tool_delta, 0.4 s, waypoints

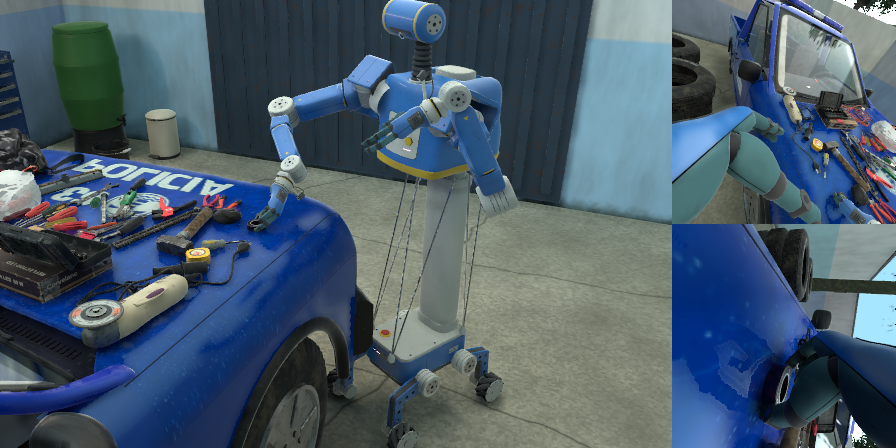R -257 899 1797, -73 66 -15, 16 -4 -99, 34, tips 15 13 124, 15 79 125, 6 44 70. L 102 531 1578, -70 51 50, 48 -19 86, 96, tips 15 12 123, 21 -106 124, 4 -106 125. Base. Camera 924, 0 45 89, 100 1 0

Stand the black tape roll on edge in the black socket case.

R498501499500500500486t501517498i501483497m500500494 L501500499500500500500t500500500
